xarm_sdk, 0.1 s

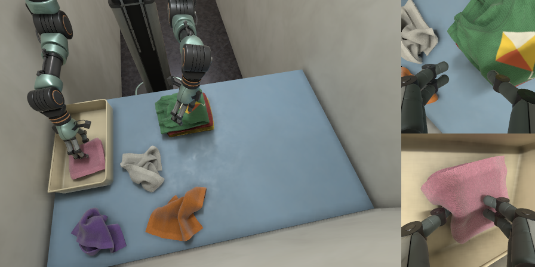R 550 -275 41, 42 2 -91, 91 -1 42, 47, tips 0 -33 146, 12 31 147, -12 31 147. L 529 141 143, 17 -24 -96, -68 67 -29, 60, tips 0 39 146, 12 -38 147, -12 -38 147. Base. Camera 881 131 760, -39 8 -92, 20 98 0
right.set_servo_cartesian([550.4, -275.3, 40.8, 154.9, -1.4, 90.1])
right.set_gripper_position(315)
right.move_thumb(0.0, -32.7, 145.6)
right.move_index(11.5, 31.2, 146.5)
right.move_middle(-11.5, 31.2, 146.7)
left.set_servo_cartesian([528.8, 141.0, 143.0, -163.3, -2.9, -135.6])
left.set_gripper_position(406)
left.move_thumb(0.0, 39.1, 145.6)
left.move_index(11.5, -38.2, 146.7)
left.move_middle(-11.5, -38.4, 146.8)
base.move(0.0, 0.0, 0.0)

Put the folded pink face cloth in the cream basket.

right.set_servo_cartesian([549.1, -275.2, 41.7, 154.9, -1.4, 90.1])
right.set_gripper_position(319)
right.move_thumb(0.0, -33.4, 145.8)
right.move_index(11.5, 30.9, 146.6)
right.move_middle(-11.5, 31.0, 146.8)
left.set_servo_cartesian([529.0, 141.2, 142.9, -163.3, -2.9, -135.5])
left.set_gripper_position(404)
left.move_thumb(0.0, 39.0, 145.7)
left.move_index(11.5, -37.9, 146.7)
left.move_middle(-11.5, -38.6, 146.9)
base.move(0.1, 0.2, 0.0)
